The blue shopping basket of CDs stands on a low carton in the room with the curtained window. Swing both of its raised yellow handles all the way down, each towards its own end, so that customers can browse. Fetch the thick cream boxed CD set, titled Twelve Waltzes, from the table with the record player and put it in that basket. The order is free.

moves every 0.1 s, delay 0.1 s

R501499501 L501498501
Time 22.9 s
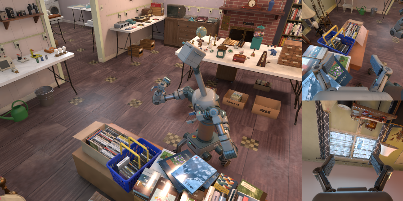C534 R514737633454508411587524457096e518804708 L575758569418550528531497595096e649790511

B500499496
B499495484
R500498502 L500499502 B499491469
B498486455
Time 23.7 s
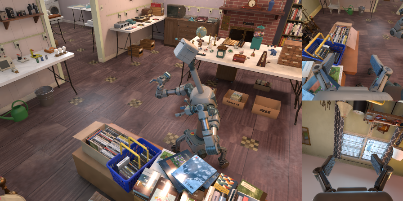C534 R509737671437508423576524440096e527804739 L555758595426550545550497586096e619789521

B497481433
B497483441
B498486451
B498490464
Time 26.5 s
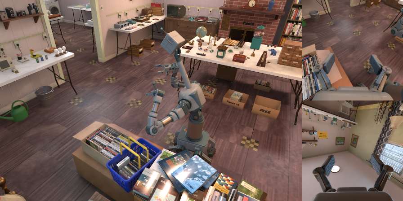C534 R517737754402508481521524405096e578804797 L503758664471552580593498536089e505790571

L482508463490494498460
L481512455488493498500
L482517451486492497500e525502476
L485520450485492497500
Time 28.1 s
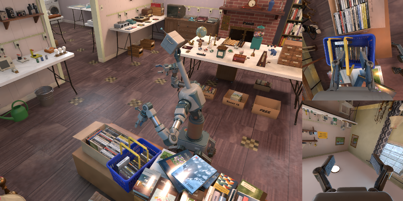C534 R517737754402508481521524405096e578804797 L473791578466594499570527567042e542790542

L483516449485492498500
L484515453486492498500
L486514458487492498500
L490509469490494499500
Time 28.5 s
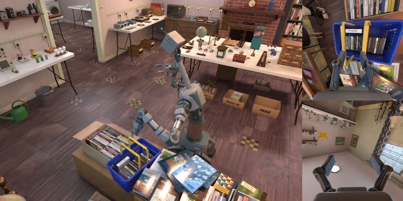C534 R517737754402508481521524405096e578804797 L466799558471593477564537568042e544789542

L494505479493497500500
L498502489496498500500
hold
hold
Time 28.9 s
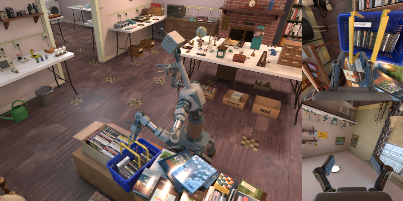C534 R517737754402508481520524405096e578804797 L464801552473592470562540568042e544788542

hold
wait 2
L502496501
hold
hold
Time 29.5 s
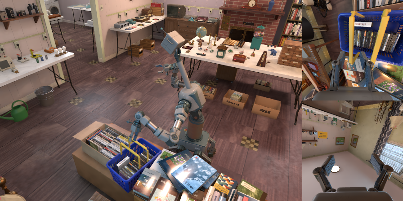C534 R517737754402508481520524405096e578804797 L464801552473591470562540568042e544788542

hold
R502497494500497500500 L499505497
R503496487500493501500 L497513494
R504494478499489501500 L495522490501500500500
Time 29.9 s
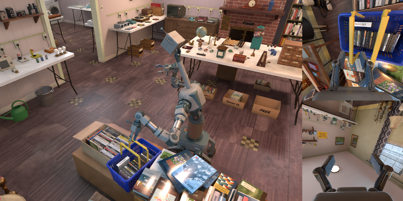C534 R517737753403508479522524405096e578804797 L464801552473591470562541568042e544789542

R506492471499486501500 L493527488501500500500
R508490465499483502500 L492529487501500499500
R509489463498481502500 L492529487501500499500
R510489464497480501500 L490526486501500500500
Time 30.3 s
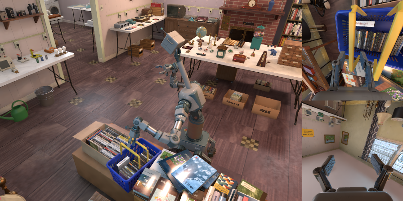C534 R519734739410505457543523413096e571803792 L460815546475592471562538568042e546792542

R512488465497480501500 L488522484501500500500
R515488466496481501500e480502481 L485514482501500500500
R517488468495481501500 L483509480501500500500
R518486470494481500500 L482509480501500500500
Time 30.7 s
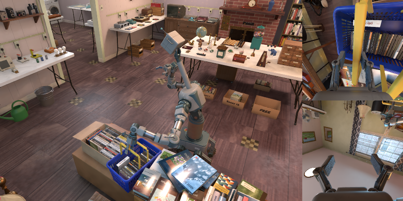C534 R524729723426501433566519428096e562802785 L454825538476593473562536569042e544790542

R518485472494482499500 L483511481501500500500
R519485474493482499500 L484513482501500500500
R521484476492482499500 L484515482501500500500
R521482479491483498500 L486516484501500499500
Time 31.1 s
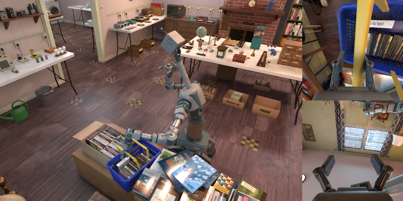C534 R532723711447495415584511447096e555801778 L446831530477594474563534570042e538782543

R520481481491483496500 L488516486
R519480483490483496500e483501475 L490516488501500500500
R518479486489484495500e484502474 L492516490
R516478489489486494500e487501476 L493515492501500500500
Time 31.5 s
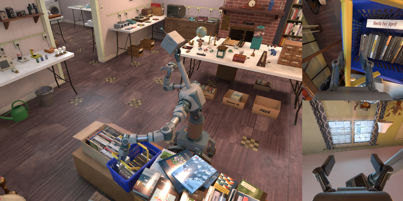C534 R540715703469484406595500469096e548800768 L440840523479595476563532570042e530772547

R516477491488487494500 L495513494
R513476493488487493500 L496512496
R509476495487488491500 L497511497501500500500
R506475497487489490500 L497507496
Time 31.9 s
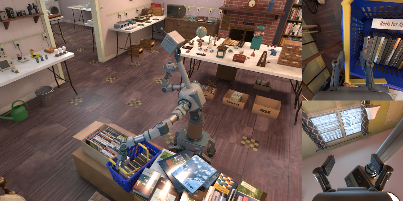C534 R545707699483472405598488486096e545799762 L438846520479595476563532571042e523768551

R504475499487490490500 L497503496
R500476500487491489500 L498496497
R497477501487492488500 L501489499500500500500
R493477502487494488500 L505478504
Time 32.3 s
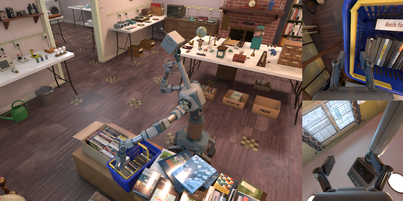C534 R545697698492456410596471506096e542798755 L435849518479595477563531571042e519768555

R490478503487495487500e495501483 L509468509e517497487
R487480504488496486500e495501484 L513457512e525505482
R483482504488497485500 L516450514
R480485504488498484500 L519448518
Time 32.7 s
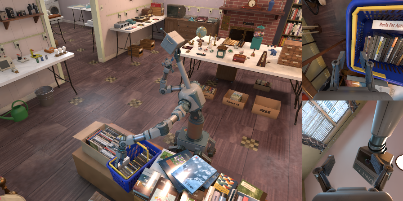C534 R540688699489442419587455520096e539797749 L438837521479595477563531571042e527769549

R478487505489499484500e500501498 L522450521
R475490505490500484500e501499505 L526456525
R473493506491501483500 L530462530499500499500e511518496
R471496506491502482500e499500494 L534470534e512516496
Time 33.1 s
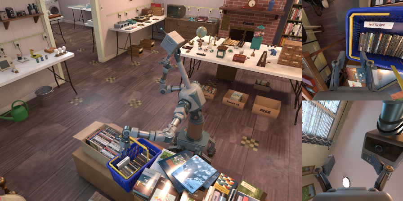C534 R530682700476434429574440531096e539796748 L445817530479595478563531571042e536781544

R472498504492503482500e500499500 L536478537e512516497
R470502504493504482500e499500498 L538487539500500499500e511518499
R469505505493504482500e498500492 L537491540e512514498
R470508505494504482500e499500499 L537495540500500499500e513504496
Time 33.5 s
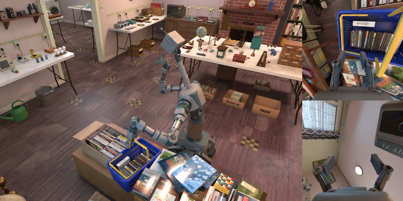C534 R516682702456435438557426536096e538795747 L460807545478595476563532571042e542790543

R471510505495505482500e500498502 L536497538500500499500e514496494
R472513506496506482500e500499497 L530502532500500499500e512495495
R473516505497506482500e499499495 L521510523e510496496
R473519505497506481500e501497507 L510521510e510497496
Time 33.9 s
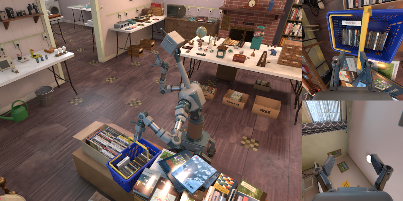C534 R503687704435445447538416539096e538794746 L474806561477594475563534570042e549792541

R475520506498506481500e501495512 L502528501501500498500
R478522506499507482500e501496506 L498529497
R479524506499507482500 L498527496501500499500
R481526507500507482500 L504518503
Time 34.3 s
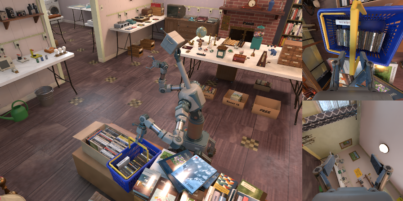C534 R490698707416467456515409540096e538792749 L475819562479595476563532571042e554793540

R483527508501507481500 L511510512501501500500
R486528509501507482500 L517506519502500500500
R489528508501507482500 L520507521502500499500
R491529509502507482500e503492516 L520510521
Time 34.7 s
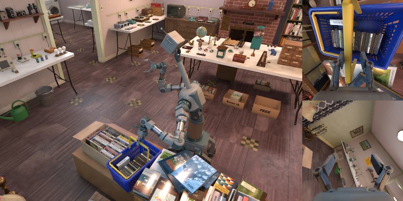C534 R482711710407491465494408539096e538791749 L480825568479595478563530571042e557796540

R493530509502507482500e504490521 L520513520501500499500
R496531511502507482500e504491518 L518515519501500499500
R499530510503506481500e505488519 L516517518501500498500
R501529511504506481500e507483524 L514518515
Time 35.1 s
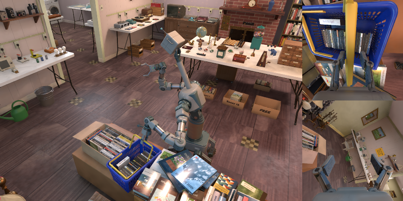C534 R479725714405518476474411538096e540787759 L488831576481596478564529571042e559798540

R504528511504506482500e507485521 L513518513502500499500
R506529512504506482500e507485519 L511518511
R509528511504506482500e508482520 L509516509
R512526512504506482500e510479521 L508513508
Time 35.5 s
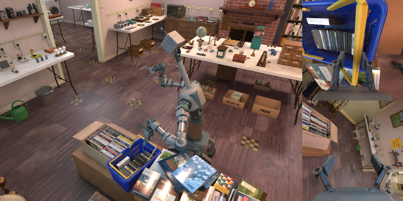C534 R480738719411544486454419536096e544779768 L492840581482596480564527572042e562800540

R514525513505506482500e511478520 L508511508501500499500
R516524513505505481500e511478518 L507508507
R518523513504505481500e511478516 L507504507
R520520512504504481500e511477514 L507501506
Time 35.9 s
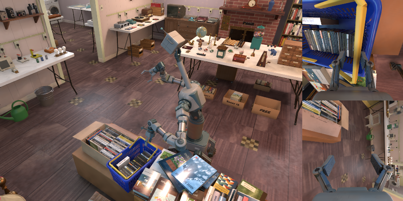C534 R485749724424564496439430536096e547772775 L495845584483597481564526572042e562800540

R522518512505504482500e511476512 L506499505501500500500
R523517513505504482500e511476510 L504498503
R524515513505504482500e511478509
R524512511504504483500e511477507
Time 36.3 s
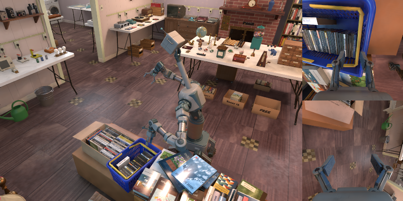C534 R495759730447584507423448536096e554759782 L497846586483597481564525572042e562800540

R522510510504503484500e511478506
R517507508503502488500e510482505
R512504505502501492500e506490503
R507501503
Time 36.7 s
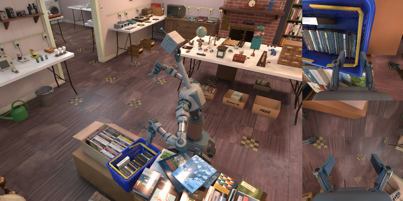C534 R503763734465593514415462537096e559752785 L497846586483597481564525572042e562800540

hold
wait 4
R502498500
hold
hold
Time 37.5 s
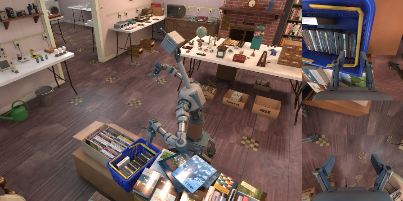C534 R504764734467593515414464537096e559751785 L497846586483597481564525572042e562800540

hold
L498492502500500500540
L495485503500500500540
L491477505500500500540
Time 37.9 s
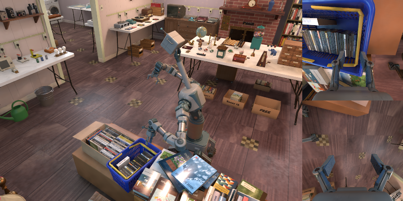C534 R504763734467593515414464537096e559751785 L496843587483597482564525572054e560799540

L488471506500500500540
L486468506499500500524
L487470506
L490476505
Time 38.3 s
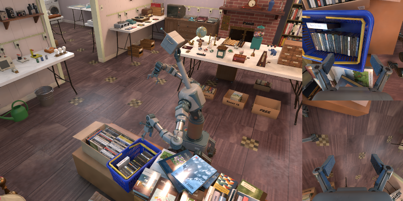C534 R504763734467593515414464537096e559751785 L490831590483597481564525572096e550793541

L494484503
L498491501
hold
hold
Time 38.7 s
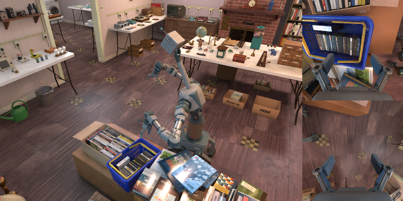C534 R504763734467593515414464537096e559751785 L488827590483597481564525572096e547791541

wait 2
L501499501501500500500
L501499502502498501500
L500499503502497501500
L500499504503496500500
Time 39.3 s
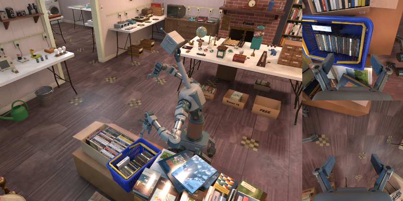C534 R504763734467593515414464537096e559751785 L488827591483597482563524574096e548791541

L500500505504494500500e496503502
L500501506505493501500e497507503
L499501507506492501500e497508503
L499501509507491500500e495508504
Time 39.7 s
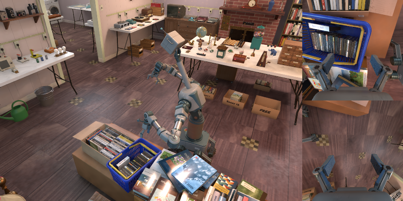C534 R504763734467593515414464537096e559751785 L487828594484598488554519582096e547794542

L498500511507490500500e494508504
L498500513508490500500e493508505
L497500515509489500500e492510506
L496501517510488499500e491511507
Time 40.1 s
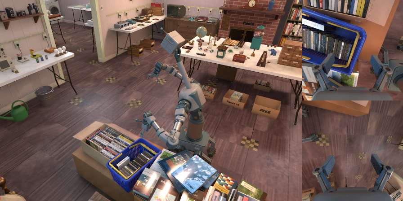C534 R505763734467593515414464537096e559751785 L486829598486599496543510590096e545797543

L496500520510488499500e489512509
L496498523510488498500e487512509
L495497525511487498500e485512512
L494496528512487497500e484512513
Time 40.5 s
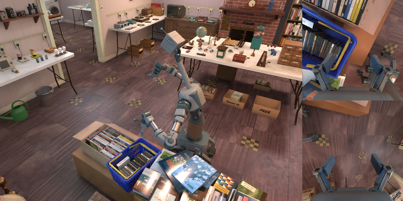C534 R505763734467593515414464537096e559751785 L483829608488599508525495597096e541803547

L494494530512488497500e482511514
L494491532511488496500e479511516
L494489535511488496500e477509519
L495486537510489496500
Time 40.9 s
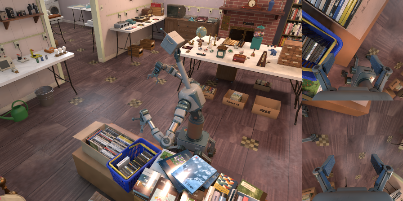C534 R504763734467593515414464537096e559751785 L480827623491597524503476597096e531808555

L496484538510489495500
L496482539509490494500e473502523
L496480540508490494500e472497523
L498477540507490495500e472494523
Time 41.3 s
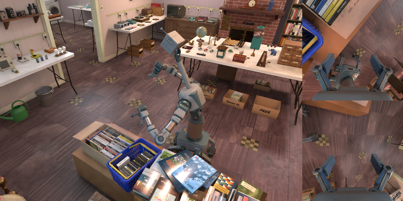C534 R504764734467593515414464537096e559751785 L478821638494594533487466593096e522809562

L499475539506491495500e472491524
L500474538505492495500e472487524
L502472537504491495500e473483524
L503471535503491495500e475479524
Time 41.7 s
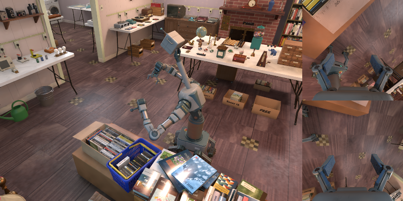C534 R504764734467593515414464537096e559751785 L477809657497592540470461587096e507803575

L504471533501491496500e476476525
L506471530500491497500e479473523
L506472528499490497500e481470521
L506471525499490498500e484467519
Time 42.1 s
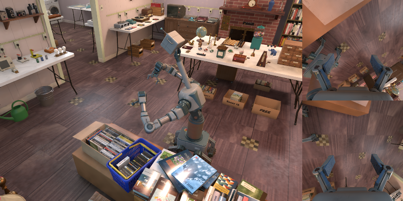C534 R504763734467593515414464537096e559751785 L478798670496592539455464582096e497790584

L506472522498489499500e486467518
L506473519497489499500e489465517
L506474516497488500500e492465516
L506474514497488501500e495465514
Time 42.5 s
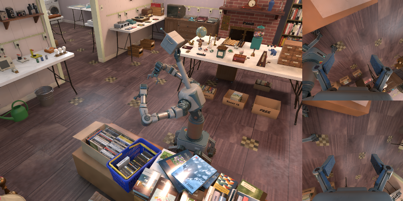C534 R504763734467593515414464537096e559751785 L480786679491594533441468574096e493774592

L505476511497488501500e497466513
L504478509497488502500e500465510
L504479507498488502500e502467509
L504479506498488503500e503470508
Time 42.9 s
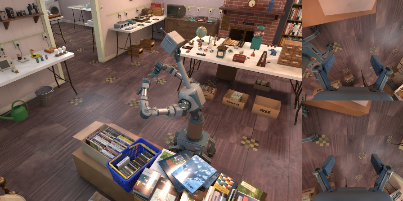C534 R504764734467593515414464537096e559751785 L482777683483595527429470564096e493758596

L503481504498488503500e504471509
L501482503498488503500e504475507
L501483501499489503500e506477505
L502484500499490503500e506479504
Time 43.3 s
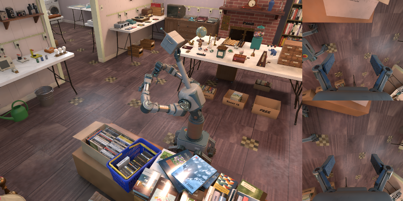C534 R504763734467593515414464537096e559751785 L482770684475595520420468551096e495746598

L502487500499491503500e505484503
L501488500500492503500e505485505
L501489499500493502500e505487503
L501490499500495501500e504489504
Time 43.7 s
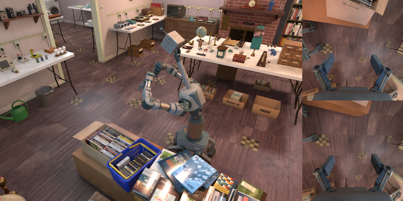C534 R504764734467593514414464537096e559751785 L482766684469594516416465542096e497740599

L501493500500496501500e502494502
L501496500e501497502
L501497500500499501500
hold
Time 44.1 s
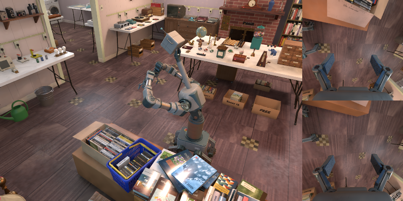C534 R504764734467593514414464537096e559751785 L482764684468593515414464538096e499736599

hold
hold
L501499500
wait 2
B503498500
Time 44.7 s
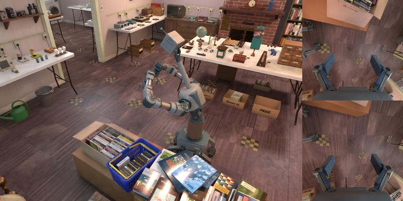C534 R504763734467593514414464537096e559751785 L482764684467593515415464537096e499736599

B507494500
B513490500
B519485501
B525481501
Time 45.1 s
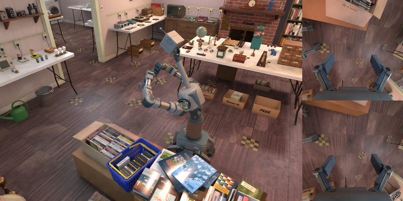C534 R502763738467593515414464537096e556751791 L480764687467593515415464537096e496736605

B530478501
B534474501
B539471501
B543468501
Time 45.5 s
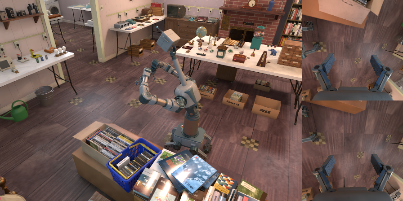C534 R493763753467593515414464537096e547751807 L471764702467593515414464537096e487736621

B547465501
B550462501
B553461501
B555459501
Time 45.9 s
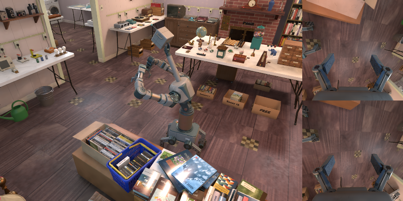C534 R482763772467593514414464537096e536751823 L460764721467593515414464537096e477736638

B556458501
B557457501
B557456501
B557456501
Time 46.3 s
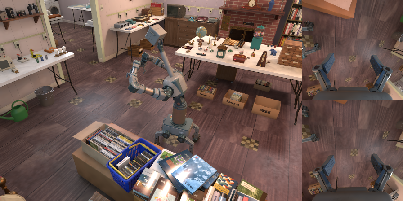C534 R465763801467593514414464536096e517751856 L443763751467593514414464537096e459736670

B557458501
B556459501
B554460501
B551462502
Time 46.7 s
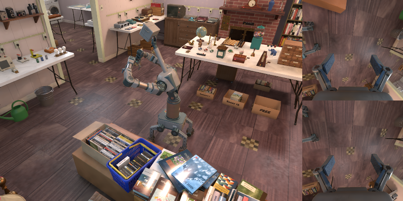C534 R449764828467593514414464536096e501751882 L427764777467593514414464536096e443736696

B548464501
B544466501
B540469501
B536473501
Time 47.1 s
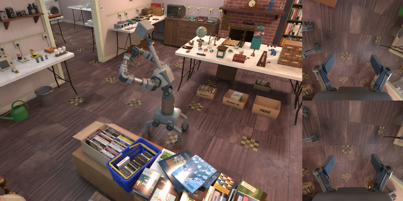C534 R436764849467593514414464536096e488751903 L414764799467593514414464536096e431736716

L501498498500500500500 B531477500
B526480500
B521484501
B516488501
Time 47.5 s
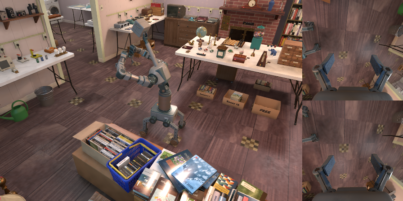C534 R427764863467593514414464536096e480751916 L406763813467593514414464536096e424736729

L501499498 B510493500
B504497500
B503498500
B507494499
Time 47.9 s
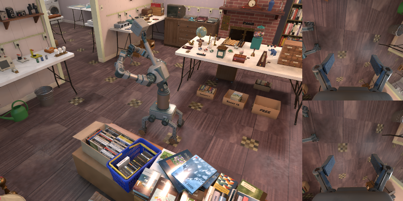C534 R425764867467593514414464536096e478751918 L403764817467593514414464536096e422736732

B513489498
B519485498
B524480498
B529476497
